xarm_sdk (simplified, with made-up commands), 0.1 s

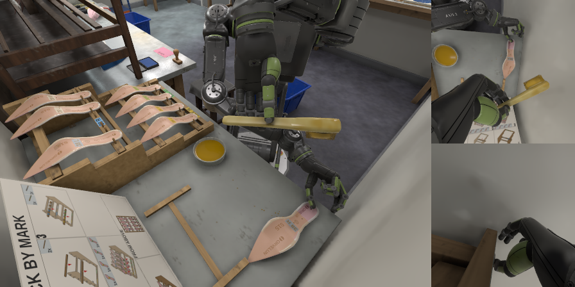R 592 214 816, 95 2 -33, 3 99 13, 40, tips 14 20 125, 24 74 125, 6 74 125, -10 40 66, -22 39 59. L 651 5 1157, 92 18 -35, 37 -12 92, 4, tips 16 -41 122, 21 -58 126, 4 -61 125, -13 -60 120, -27 -65 110. Base. Camera 924 -16 1387, -65 -16 -75, -23 97 -1
right.set_servo_cartesian([591.8, 213.5, 816.3, 158.0, 69.5, 157.8])
right.set_gripper_position(351)
right.move_thumb(13.6, 19.7, 124.6)
right.move_index(23.7, 74.3, 125.4)
right.move_middle(6.2, 74.5, 125.1)
right.move_ring(-9.9, 40.2, 65.7)
right.move_little(-21.6, 39.0, 59.3)
left.set_servo_cartesian([651.2, 5.1, 1156.7, 110.9, -10.1, 97.6])
left.set_gripper_position(32)
left.move_thumb(15.7, -40.9, 122.1)
left.move_index(21.3, -57.7, 125.6)
left.move_middle(4.0, -61.4, 125.4)
left.move_ring(-12.6, -60.3, 120.3)
left.move_little(-27.5, -64.9, 109.5)
base.move(0.0, 0.0, 0.0)

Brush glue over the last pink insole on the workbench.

right.set_servo_cartesian([592.0, 212.1, 810.7, 157.7, 68.7, 157.4])
right.set_gripper_position(384)
right.move_thumb(26.7, 15.7, 124.6)
right.move_index(23.8, 74.4, 125.4)
right.move_middle(6.2, 74.6, 125.1)
right.move_ring(-9.9, 40.2, 65.6)
right.move_little(-21.4, 39.0, 59.2)
left.set_servo_cartesian([651.7, 5.1, 1156.4, 110.9, -10.1, 97.5])
left.set_gripper_position(0)
left.move_thumb(17.9, -58.9, 114.4)
left.move_index(19.5, -42.8, 119.9)
left.move_middle(3.9, -61.5, 125.4)
left.move_ring(-12.1, -58.5, 119.3)
left.move_little(-27.5, -64.8, 109.5)
